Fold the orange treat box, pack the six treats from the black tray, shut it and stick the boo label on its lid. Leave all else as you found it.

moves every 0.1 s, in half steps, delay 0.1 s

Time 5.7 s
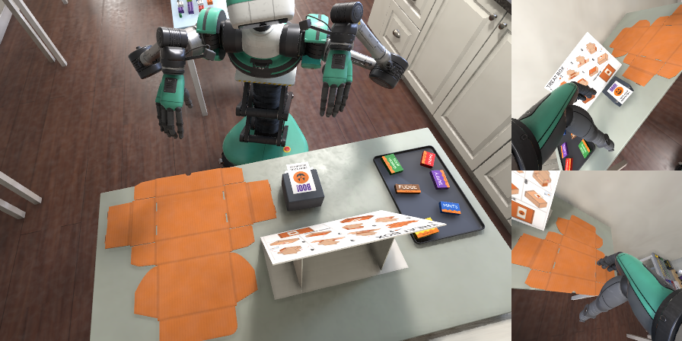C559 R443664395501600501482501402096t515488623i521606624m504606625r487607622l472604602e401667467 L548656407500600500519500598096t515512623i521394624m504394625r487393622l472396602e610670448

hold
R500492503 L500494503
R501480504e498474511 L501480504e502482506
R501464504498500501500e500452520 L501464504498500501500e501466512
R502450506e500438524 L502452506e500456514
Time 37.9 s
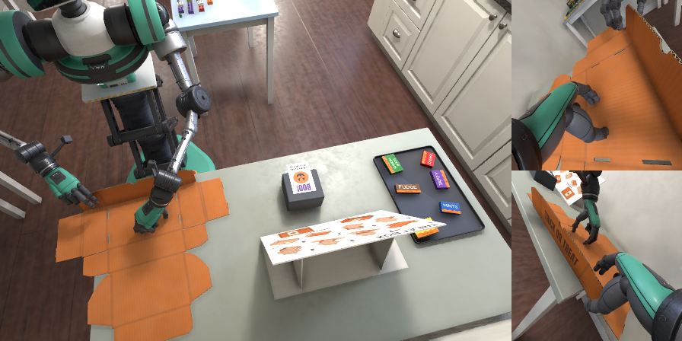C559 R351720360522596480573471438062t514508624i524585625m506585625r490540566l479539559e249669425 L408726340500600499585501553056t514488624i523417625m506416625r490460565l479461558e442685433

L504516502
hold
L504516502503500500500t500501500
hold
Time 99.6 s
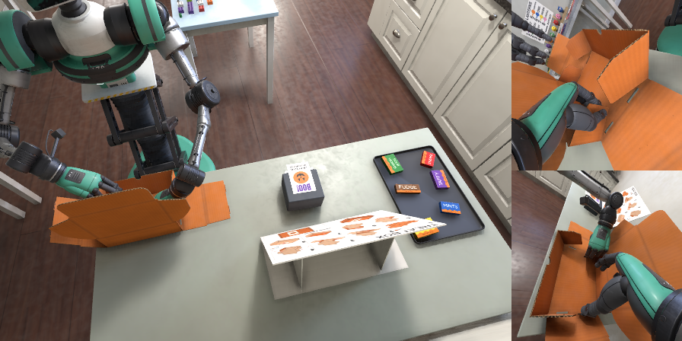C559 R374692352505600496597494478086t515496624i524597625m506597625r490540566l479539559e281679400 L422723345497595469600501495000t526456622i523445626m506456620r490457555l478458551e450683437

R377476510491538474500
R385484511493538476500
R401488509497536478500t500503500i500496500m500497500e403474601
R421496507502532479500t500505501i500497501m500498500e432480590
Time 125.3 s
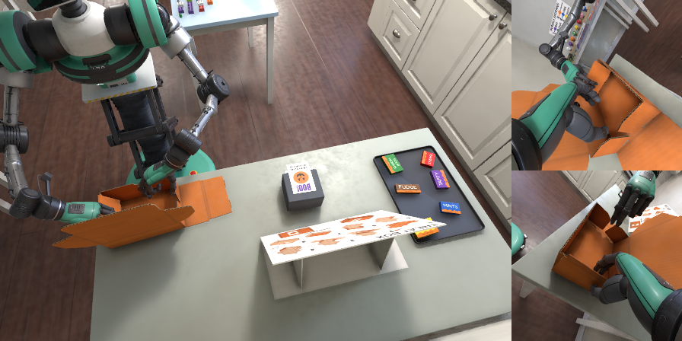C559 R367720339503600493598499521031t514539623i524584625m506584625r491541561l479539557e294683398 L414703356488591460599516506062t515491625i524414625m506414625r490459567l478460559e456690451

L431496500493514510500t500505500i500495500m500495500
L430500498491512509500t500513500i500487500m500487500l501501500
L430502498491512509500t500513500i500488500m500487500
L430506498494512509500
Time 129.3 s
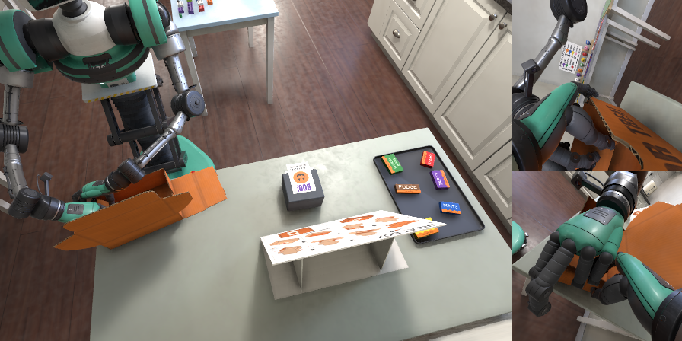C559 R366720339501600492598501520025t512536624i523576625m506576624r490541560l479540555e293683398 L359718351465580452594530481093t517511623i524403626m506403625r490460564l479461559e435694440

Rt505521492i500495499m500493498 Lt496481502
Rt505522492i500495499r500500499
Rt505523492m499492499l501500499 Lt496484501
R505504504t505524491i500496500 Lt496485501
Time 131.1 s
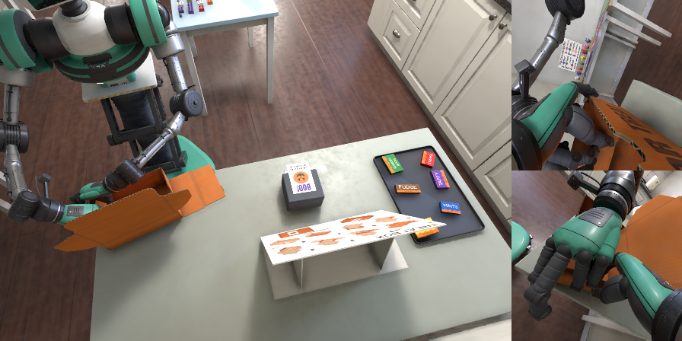C559 R366720338498600497598503520019t510537624i522568624m506572624r490543556l478541552e296681396 L357718349466581452594529483091t519508624i524403626m506403625r490460564l479461559e432693438

Rt510540479l501501499 L475524479t489477502
L479522478t488473503r500500501
R500506490502500499500 L501506492502500499500t487471503i500499500m500499500r500500499
L503506493501502502500t486469503
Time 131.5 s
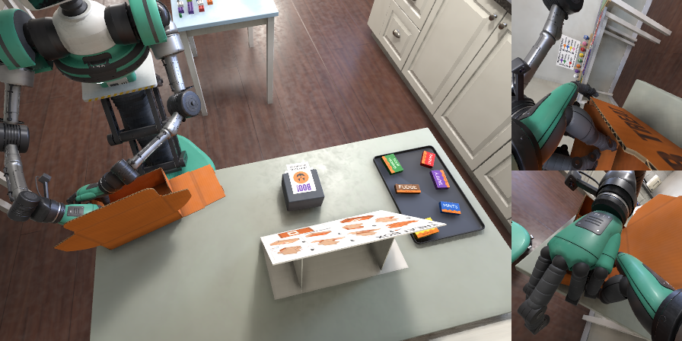C559 R366720338497600497598503520017t509537624i523566623m506571623r489544556l478542551e296681396 L356718348470582452595526485095t519513623i524403626m506403625r490459568l479461560e432693438

Rt511538479i499493498 Lt489472502r500501498
R505508504503500500500t510537480i499492498 Lt491474501r500501499
Rm499488496 Lt491473501
L492504499t493480502m500501500r501502497
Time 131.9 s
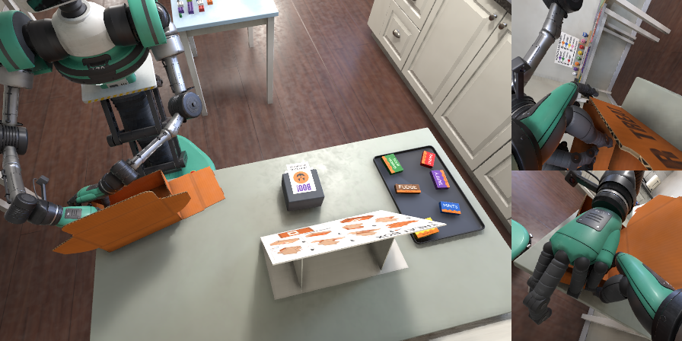C559 R365720336497600496598504520017t510539624i523568624m506573623r489544556l478542551e296681396 L357719347471583452596526486090t514507624i524402626m506402625r490458568l479461560e432693437

R506508505505500497500 L488504497496504505500t499490502i500501500m500502500r501502498
R507508507505500494500 L484506494494504502500t500489502i500503501m500504500r500501497l500499498
R506508508506500491500 L481506494491504501500t500489502r500500497
R507508510507500490500 L480506492491504501500r500500497l500499498
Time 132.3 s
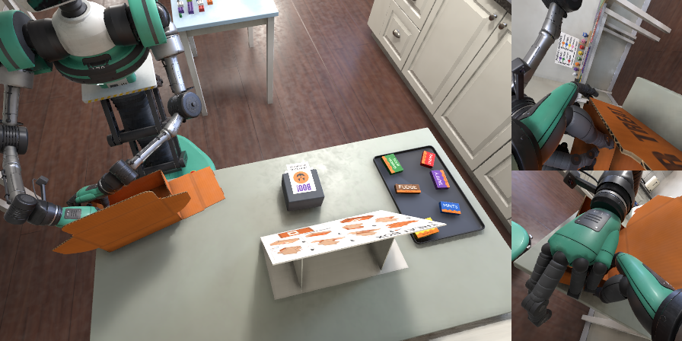C559 R365720336500600497598501520016t509538624i523567624m506572623r489544556l478542551e295681396 L356719347472582450596524485092t517511623i524404626m506405625r490459566l479461558e431693437

R509508509507500490500 L480506492i500501500r500500497l500500498
R510508510507500490500m500491497 L481506491r500500497
Rt512538479 L481506491
Ri499495499 L481508491l501499499
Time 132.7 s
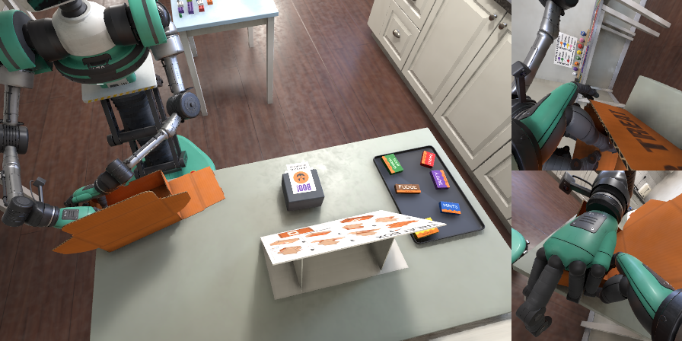C559 R365720337505600500598495519015t508538624i522565623m506570623r489544557l478542551e295682397 L354718346473581448596523485096t521517621i524405626m506406625r490459562l478461556e430693437

R511508509505498497500 L480508490r500499499
L479508491
hold
hold
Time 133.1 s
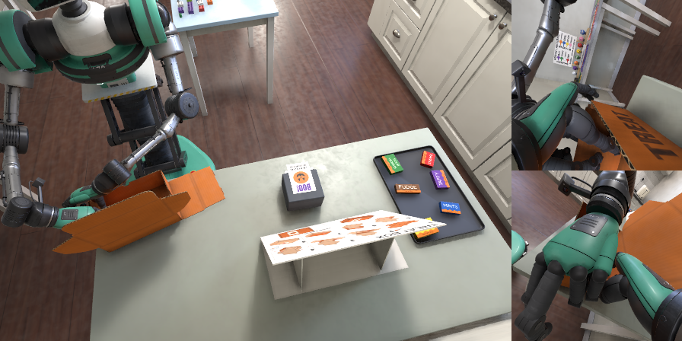C559 R365720337506600500598494519014t507538624i522565623m506569623r489544557l478542551e295682397 L353718345474581448597522486096t524520620i524405626m506406625r490459561l479460555e429692436

L485508493
hold
Lr500501501l500501501
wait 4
Ll500500501
Lr500500501
hold
hold
hold
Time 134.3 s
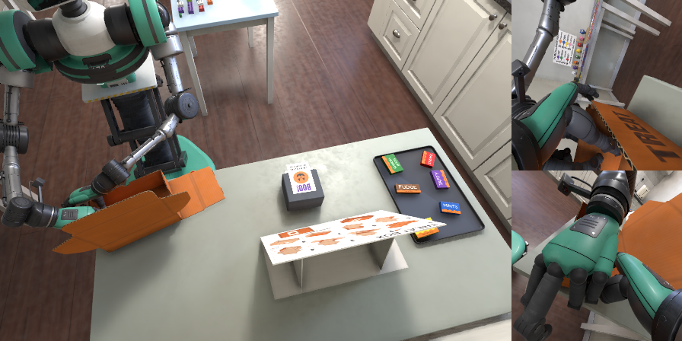C559 R365720337506600500598494519014t507538624i522565623m506569623r489544557l478542551e295682397 L353718345474581448597522486096t525521620i524405626m506406625r490459563l478461557e429692436

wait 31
R510508507 L492512499
Rt511533484i500499500m500497499 L500514503
R507508507t510526489i501503500m500501500 L506514505r500500499
R507510507t510521492i501505501m500502501 L507514507l501500499
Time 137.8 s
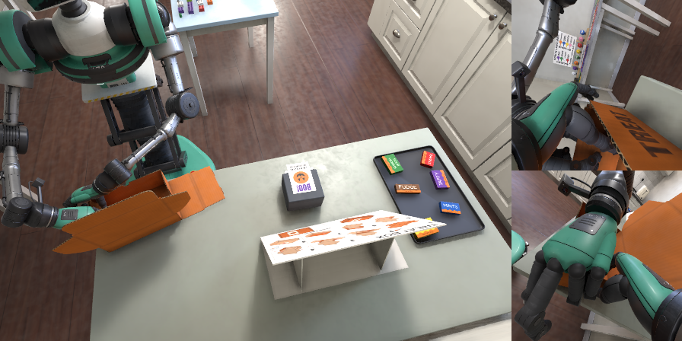C559 R365720337506600501598494519015t507538624i522566624m506569623r489544557l478542551e295682397 L354719346474581448596522486096t521517621i524405626m506406625r490459563l478461557e430692436

R507516507501500504500t509518494i501506501m500503501 L502512503
R507524507499500508500t509515495i500506501m500503501 Lt497489502i500497499m500497500r500500502l500500502
R507530507498500511500t508514496i500505501m500504501 Lt498488502l500500502
R509536509499500513500t508513496 Lt498486503i500498499r500500503
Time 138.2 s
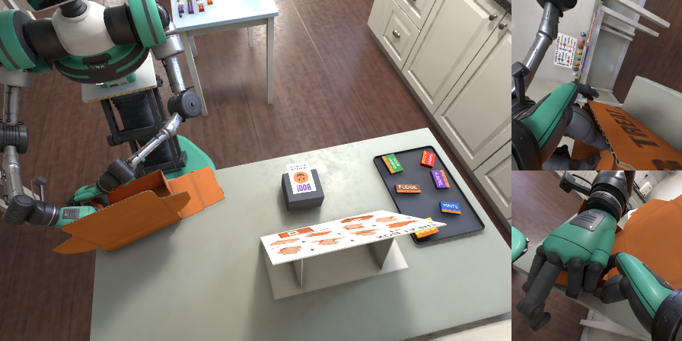C559 R365720337502600497598498519021t508537624i523573625m506573624r489543556l478542551e295682397 L355719347472580447596523484094t517513622i524404626m506404625r490459563l479461558e431693438

R507538510t507512496i500502500m500503500l500499500 Lt497484503r500500503l500500502
R506540508t507513497i500502500r500500501 Lt497483503r500500503
R503542508t507513497 Lt498481503
R502544506l500500501 L494508495t498480503r499501502
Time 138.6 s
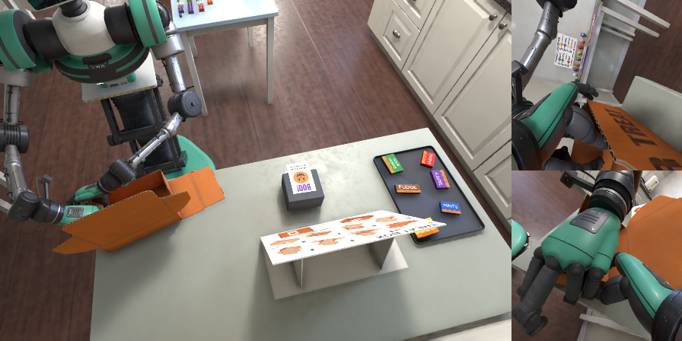C559 R366721337499600494598502519029t509532625i523576625m506576624r489543554l478541550e295682397 L355719347472580447596523484094t515511623i524403625m506403625r490459567l478461560e431693438

Rt507510498i501499500m500499501r500500503l501500501 Lt498479503
R499542506t506500499i501495500m500496501r501498508l501499505 Lt498478503
Rt506494499i501493500m500494501r501496509l501498508 Lt498477502r500501500
R496540505t506495499m500494500r500498510l501498507 Lt498476502r500501499
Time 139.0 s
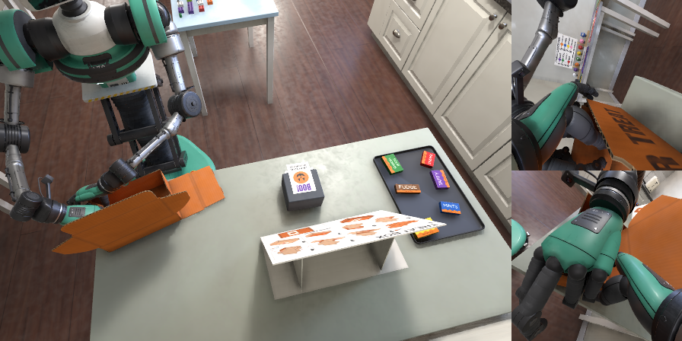C559 R367722338499600494598503520032t511526625i524572625m506573625r490542554l478540555e296682397 L355719347472580447596523484092t515510623i524403625m506403625r489459568l478461560e431693438

Rt505497499r500498511 Lt498475502r501501499
R491536501t504500499r500499513l501500502 Lt498475502r501501498
R490536500r500499514 Lt498475502
Rt503502499r500499515 Lt498474502
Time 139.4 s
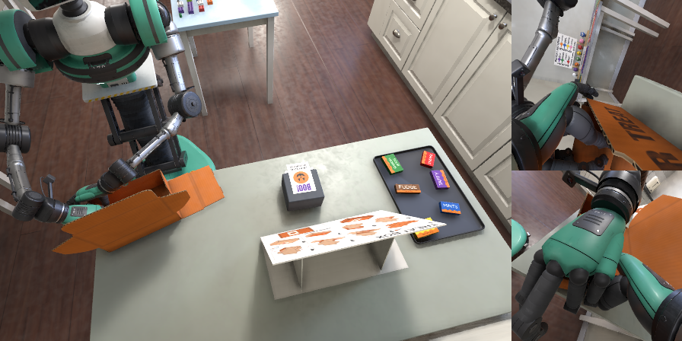C559 R367722338498600494598503520033t515522624i524569625m506569625r490541555l478539559e296682397 L356719347472580447596523484090t516508623i524403625m506403625r490459568l478461560e431693438

Rr499500515 Lt497473502
R492540499t501503500r499500516 Lt497472502r500502497
R492542499510500503500r499501517
Rt500503500r500501517 Lt497471502
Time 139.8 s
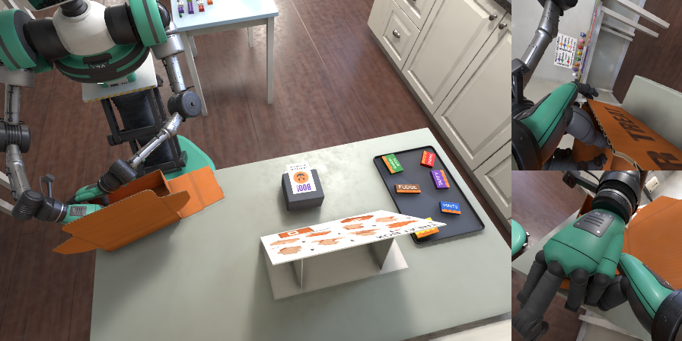C559 R367722338499600493598503520032t517523624i524569625m506569625r490540558l479539560e295682397 L356719347472580448596523484090t516508623i524403625m506403625r490459567l478461560e431693438

R492542499t500504500r500502518 Lr501502497
Rt499504500r500502518 L488508494t497470502r501502496
Rr499503519 L483508493t497469502
Rr499503519 L480508490
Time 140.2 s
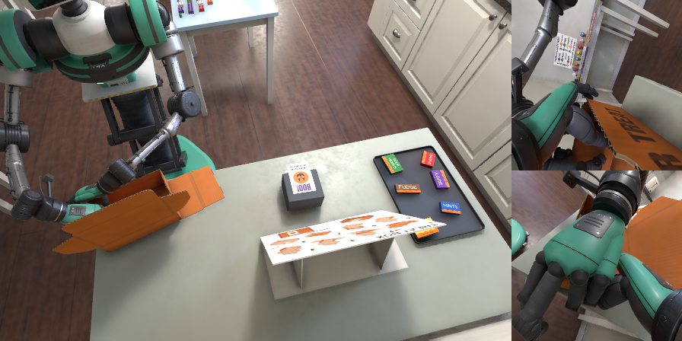C559 R367721338499600492598503520031t516524625i524569625m506569625r491539559l479539560e295682397 L355719347472581448596523484091t516509623i524403625m506403625r490460566l478461560e431693437

Rr499504520 L477508489t496469502
Rt499504499r499505520 L477508489
Rr499505521 L476508487t495469502
Rt501509499r499506515 L481510487t494470502r500501498
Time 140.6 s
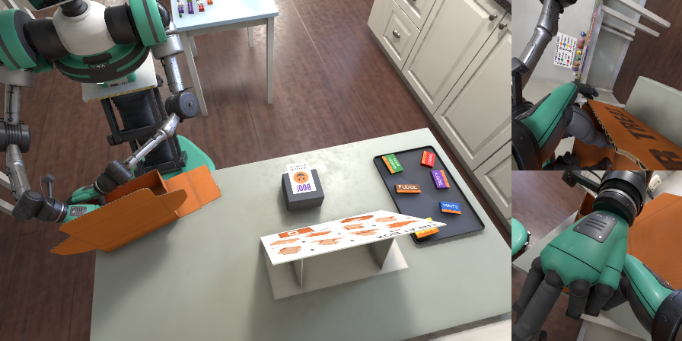C559 R366725338497600494598504520038t513517625i524569625m506569625r490542575l479539559e295682398 L352719346472581448596523484090t516508624i524403625m506403625r490460565l478461560e429693436

Rt503514498r500502505 L485508493r500502500
Rt504516498r500500502 L488508497
Rt505518498r500498497 L489508498r500502501
Rt507519498r500497495 Lt494471502
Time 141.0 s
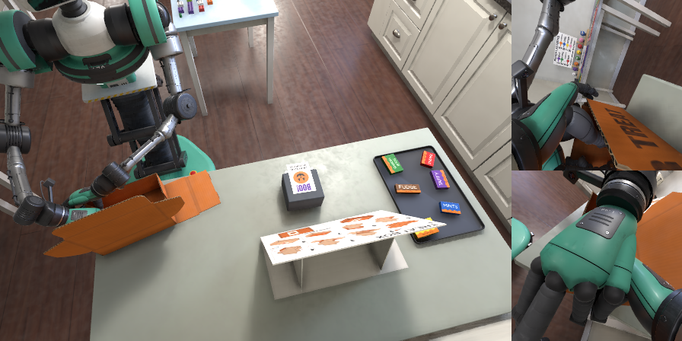C559 R365726338496600497598504520039t511516625i524569625m506569625r489546582l479539560e296682397 L351719344473581448596523485090t516508624i524403625m506403625r490460564l478461560e428692435

Rt507521497r500496494 Lr500502502
Rt508522497r500496494
Rt509524496r500497494 Lr500501503
R507504503t509526496r501497494 Lt494470501
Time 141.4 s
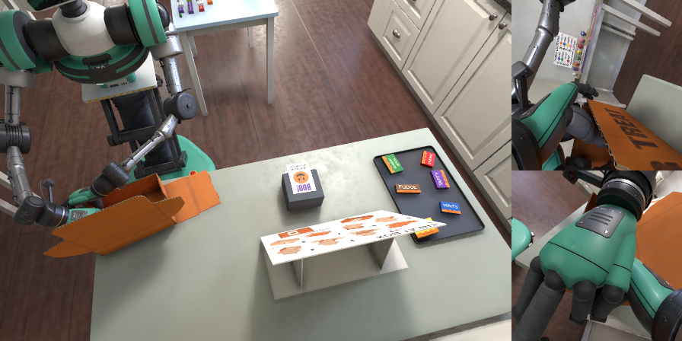C559 R365726338496600497598504520038t511516625i524569625m506569625r489543576l479539560e296682397 L351719344472581448596523485090t515508624i524403625m506403625r490461564l478461560e428692435

R507498503t510527495r501497495
R507490503t510528495r501498495 L492508499t493469501
R508484501t510529494 L493508500r500501502
R511478502t510530493r500499496 L494508502
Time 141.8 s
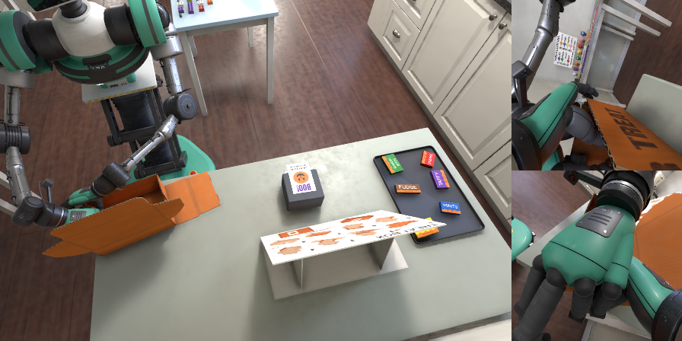C559 R364726337496600497598505520037t513518625i524569625m506569625r490542570l479539560e296682397 L351720344472581448596523485088t515506624i524403625m506403625r490460566l478461560e428692435

R511472502t510531492r500499496
R511470502t505520496i500498500m500498500r500498496
R511478502t501510498i500496500m500496500r500499498
R507486500t499507498i500496500m500496500
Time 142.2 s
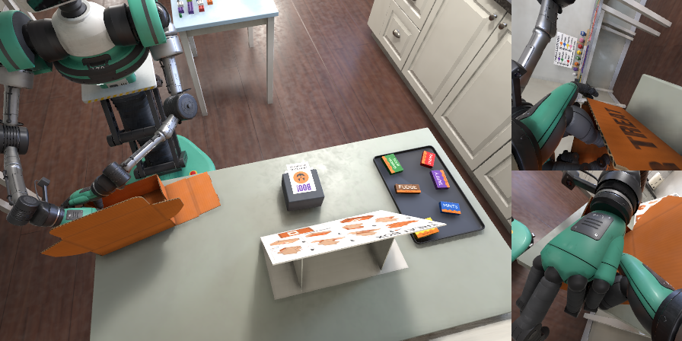C559 R364722337496600497598504520034t516518626i524567625m506567625r490540566l479539560e296681396 L352719344472581448596523485088t515506624i524403625m506403625r490460566l478461560e428692436

R506490498t499507499i500496500m500496500 Lr501501501
R502494496t499506499i500496500m500496500 Lt493472501
R499496496t500505499i500495500m500496500 Lr501502500
R498496494i500495500m500496500
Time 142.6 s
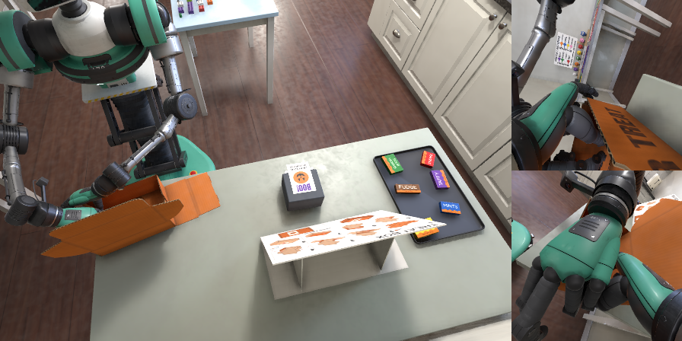C559 R364721336497600497598504520031t515517625i524563625m506563625r490540566l479539560e296681396 L352719344472581448596523484086t514504625i524403625m506403625r490459567l478461560e428692435

R498498494i500495500m500496500
R498498494i500495500m500496500 Lr501502499
R498498494t499503500i500495500m500496500 Lt495475500
R495498493i500495500m500496500 Lr500503498
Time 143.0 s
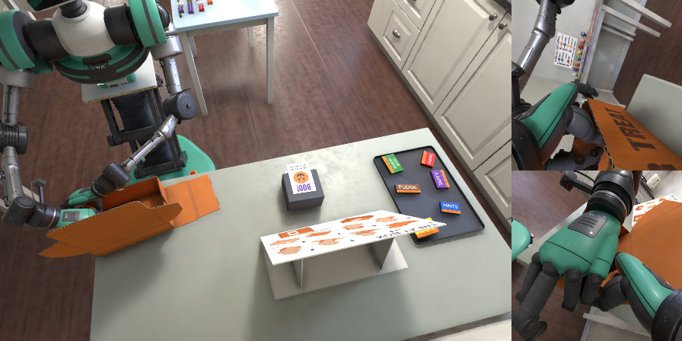C559 R363721335497600497598503520024t516519625i524557625m506558625r490540566l479539560e296680396 L351719344472581448596523484085t514503625i524403625m506403625r490459567l478461560e428692435

R494500495i499495500m500496500 Lt495476500
R494500495i499496500m500495500
R497502495m500495500 Lt496477501r501503497
Rt500510499i499497499m500499499 Lt497478501
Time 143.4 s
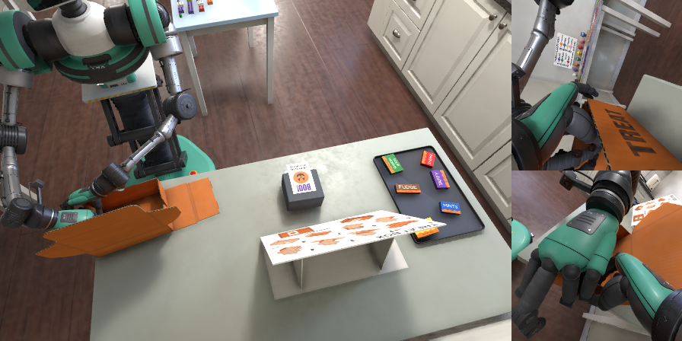C559 R362721334497600497598503520018t515520625i524552626m506553626r490540566l479539560e296680396 L351719344472581448596523484084t512502625i524403625m506403625r490459567l478461560e427692435

Rt501516497i499495497m500497497r500500497l500500497 Lt498479501r501503496
Rt501520496i499494497m500496496
Rt501517496m500494497r500500497l501500497 Lt499480501
Rr500500497l501501498 Lt499481501r500503497
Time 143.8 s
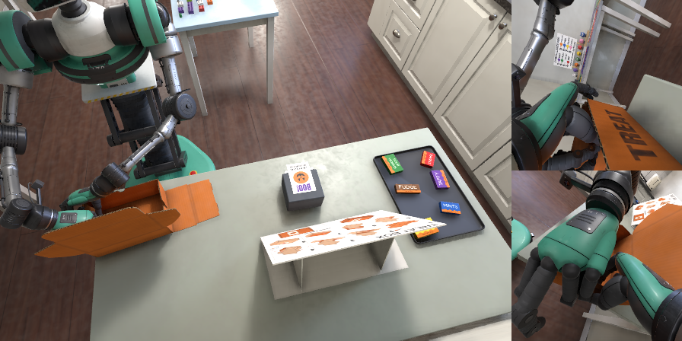C559 R361721334497600497598503520014t515523625i524551625m506552624r490541563l479539557e296680395 L350719344472581448596523483083t512501625i524403625m506403625r490460566l478461560e427692435

Rt501520494i498493497m499494497l501501498 L502508503t499482501
Rt503532489i496488494m499489494r500500497l500500498 L509508509t500482501
R503500500t504539484i495484492m498485491r500500497l500500498 L517504513502500503500t501493501i500504500m500503500r500501499
R511500502i495483491r500501497l500500498 L525500514509494496500t502501500i500509500m500508500r500499500
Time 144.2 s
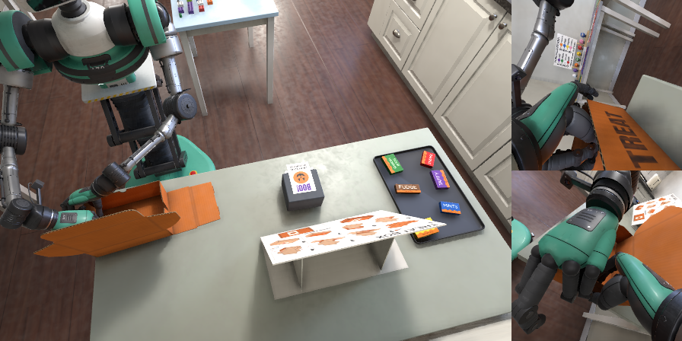C559 R362721334497600497598503520011t516526624i523551625m507552624r490541560l479540555e296680395 L352719345472581448596523483081t512499625i524403625m506403625r490461565l478461560e428692435

R521500505t502538484i494479490m497483491l500501498 L529494516516486488500t503505499i500512500m500512500
R523500505r500501497l500501498 L532492517518482484500t502500500i500502501m500501500l501500499
R526502509 L532490514520482483500t501491500i500502501m500502500r500500498l501500498
R526502509t502539483i493480490r500501498l500501499 L532488514520482483500t501487500i500502500m500501500r500500497l500500497
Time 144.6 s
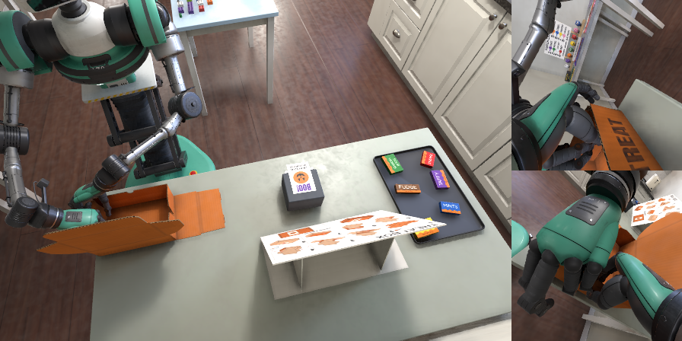C559 R367721335497600497598503520009t517526624i524550625m506550624r490542557l478541552e298680395 L359718349487590457599513498072t515498625i524411626m506410625r490460565l479461559e433691436

R526502509 L531486512522482482500t501489500i500505500m500504500
R526504509 L531488512520482480500t501491499i500505499m500505499r500499498l500500498
R523504508 L528488512519484482500t500502500i500500499m500502500r500500503l501500502
R515504507 L517492507512490489500t500493499i500504500m500506500r500500502
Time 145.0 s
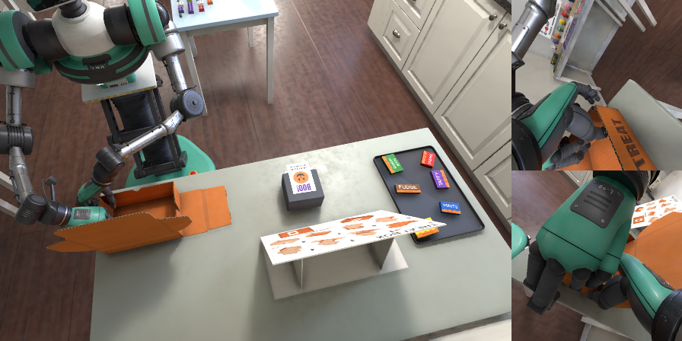C559 R372721337497600497598503520009t516526624i524549625m506550624r490543556l478542551e301681395 L367716352504596471599499512055t516486625i524417625m506415625r490459563l479461557e436687433

Lt499505499i500499500m500500501r500500502l500500502
L500500500r500500501l500500501
Lt500506500m500498500
hold
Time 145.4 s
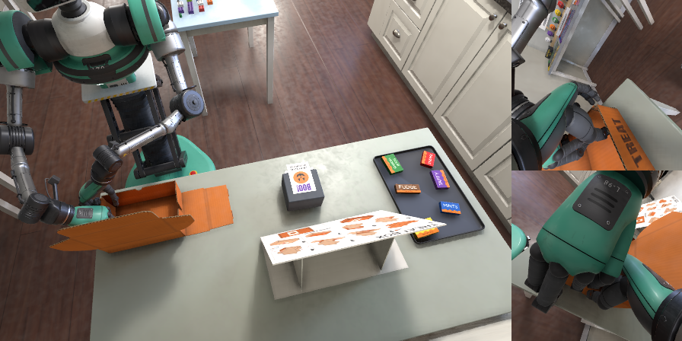C559 R372721337497600497598503520009t516526624i524549625m506550624r490543556l478542551e301681395 L367716353506596473599497513060t515491624i524416625m506416625r490460566l479461560e436687433

hold
Rt501540483m499486491 L501500502
hold
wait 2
L508506501500510500500
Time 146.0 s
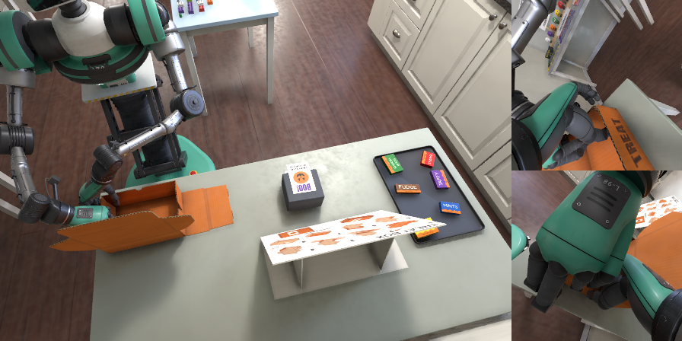C559 R372721337497600497598503520009t516526624i524549625m506550624r490543556l478542551e301681395 L367716353506596473599497513060t515491624i524416625m506416625r490460566l479461560e436687433

L517512503500518500500
L517516503500516500500
L511516502500510500500
R501506502500500503500 L507518503
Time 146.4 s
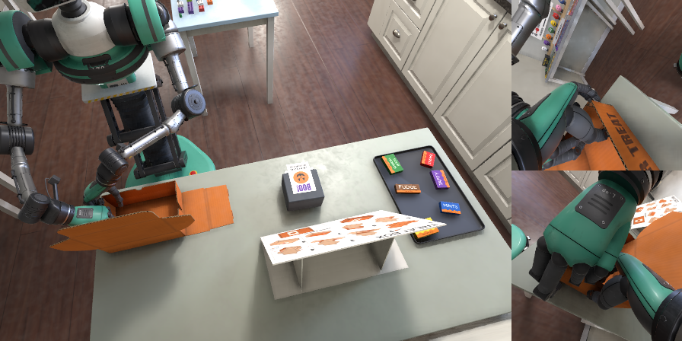C559 R372721337497600497598503520009t516526624i524549625m506550624r490543556l478542551e301681395 L370718353503596472600498503060t515491624i524416625m506416625r490459565l479461560e437687433

R501508502499500506500 L507524503
R503510500499498508500 L510528503
R503512500500498510500 L512532503r500501502
R503514500500500507500 L513536505
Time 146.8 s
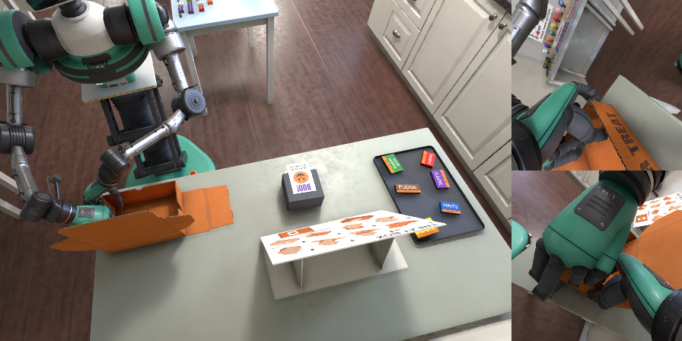C559 R372721337492600496598508520008t516526624i524549625m506549624r490543556l478542551e302680394 L370718353502595470600498502060t515491624i524416625m506416625r490459564l479461560e437687433

R503514500500500507500 L515540504
R500514500
R500514500t501539483i494483491m499488493 L516540506
Lr500502504
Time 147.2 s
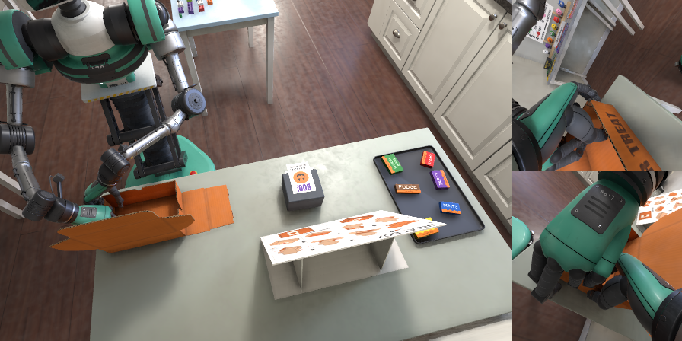C559 R372722337490599495598511519008t516526624i524548625m506549623r490543556l478542551e303679394 L370718353502595469600499502060t515491624i524416625m506416625r490458563l479461560e437687434

hold
Lr500502504
Lr500502505
Rt500537485i494486493m498490494 Lr500503505
Rt498529490i496490496m499493497l500500499
Rt497523493i497493497m499497499 Lr500503506
Rt496519495i497495498m498498500 Lr500503506
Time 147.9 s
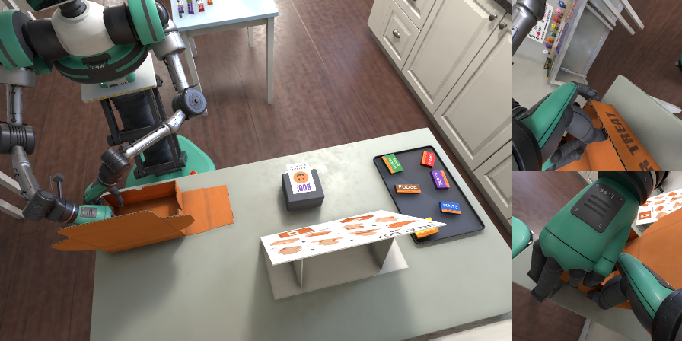C559 R373722337490599495598511519008t515526624i525549625m507549624r490543556l478542550e303680394 L370718353502595469600499502060t515491624i524416625m506416625r490459565l479461560e438687434

Rt496516496i497495498m499499500 Lr500503506
Rt497514497i498496498m499500500
Rt498512497
Rt498511498i499496499m499500500
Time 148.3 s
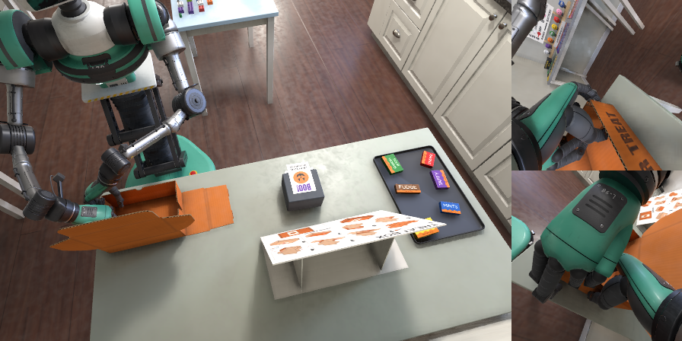C559 R373722338490599495597511519011t514525624i524550625m506551625r490543556l478542550e303680394 L370718353502595469600499502060t515491624i524416625m506416625r490461566l479461560e438687434

Rt499510498l501500501
R500512497i499496499
Rt500509498m501500500r500500501
Rt500512497i498493497m501498499r500499502l500499502 Lr500502504
Rt502522494i496489495m500493497 L511542505507498503500
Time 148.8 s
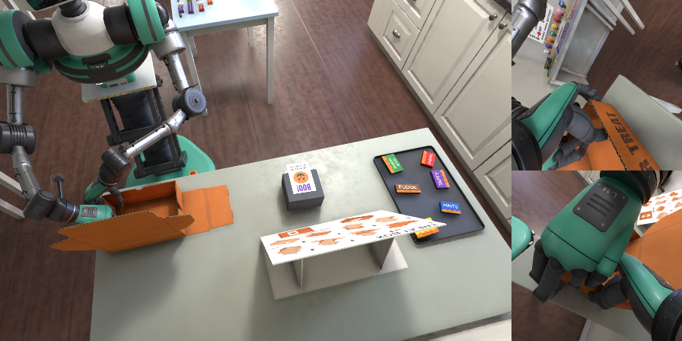C559 R373722338490599495597511519012t513525624i524551626m506552625r490543556l478542551e303680394 L370718353502595469600499502060t515491624i524416625m506416625r490461566l479461560e438687434

Rt504533488i495484492m499488493 L510540503506498508500
Rt504536487i495483492m498488493r499501499l501501500 L508540504505500511500
Rt505535487i495482492m498488494l501501499 L507538503505500511500r500501504
R503510498500500503500t505534487 L505538504504500509500
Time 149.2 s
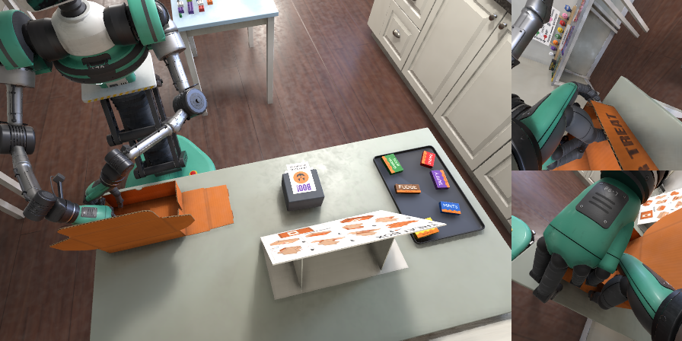C559 R372722338489599496597512519006t513528624i522548625m508548624r490542558l478541553e303680394 L369718353496595468600505502060t515491624i524416625m506416625r490462566l479461560e438689435

R506512498501500504500i495484492r500500499l500500499 L504540502504498509500r500500504
R505514497501498504500t505534486i495486493r500500499 L502540503506500508500
R503516498501498504500 L502540503506500508500r499499504
R503518498501500504500 L501542502506500508500
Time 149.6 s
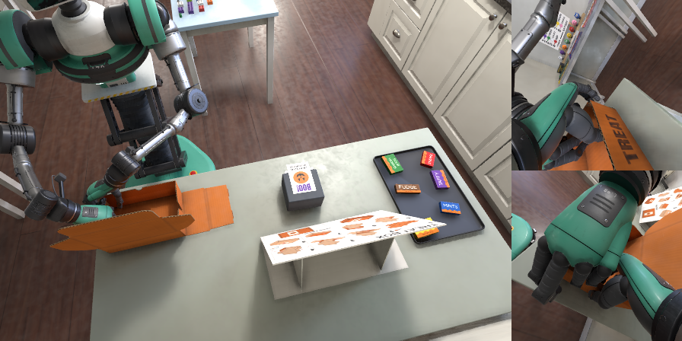C559 R372723338486599495597515520004t513528624i523546624m505547624r490543556l478542551e304679394 L368718353486593467599515501060t515491624i524416625m506416625r490461565l479461560e438691438

R503520498501500504500 L500542503505500507500r499499505
L501542502505500504500
Lr500500506
Rt506535486m500492495 Lr500500507
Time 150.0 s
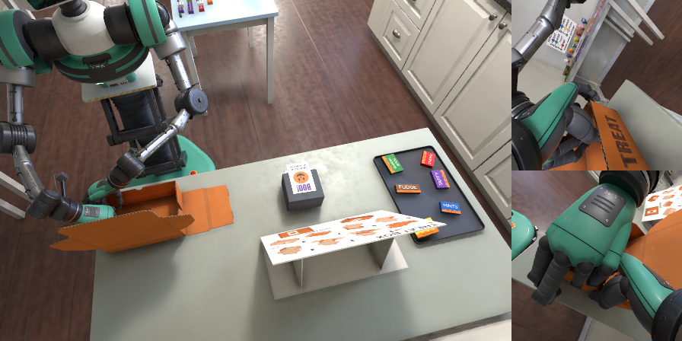C559 R372723338484598494597517519004t513528624i522546624m505546624r490543556l478541551e304679394 L368718353481592465598521501060t515491624i524416625m506416625r490461564l479461560e438692439

hold
hold
Rt505529490i497490495m503497498
Rt504523493i498493497m503499500 Lr500499508
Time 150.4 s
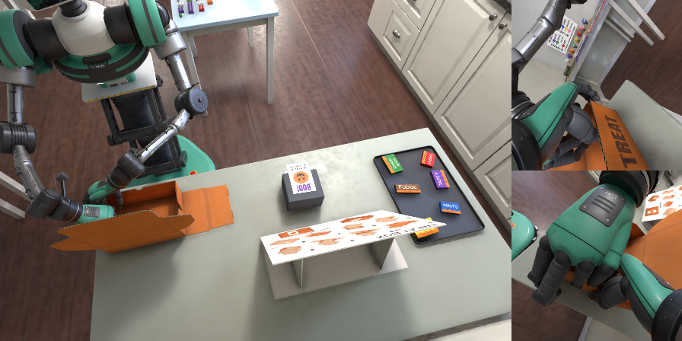C559 R372723338484598494597517519004t513527624i522546624m503546623r490543556l478541551e304679394 L368718353481592465598521501060t515491624i524416625m506416625r490461564l479461560e438692439

R502518496t504519495i499495498m503501501
Rt503516496i500495498
Rt503514497i500496498m500501500 Lr500499508
Rt502513497i499498499
